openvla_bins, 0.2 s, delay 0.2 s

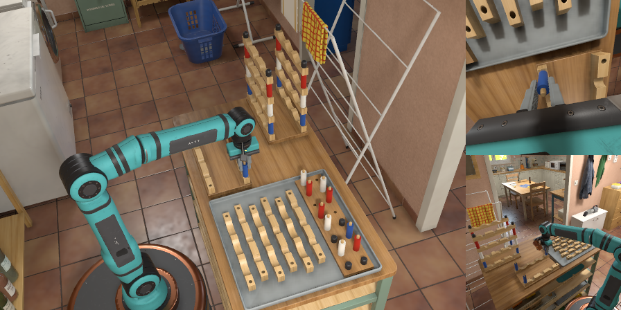R 44 42 1857, 9 70 71, -96 26 -13, 21. Base. Camera 2300, -8 -70 -71

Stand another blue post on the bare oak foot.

128 124 125 128 128 128 97 128 128 128
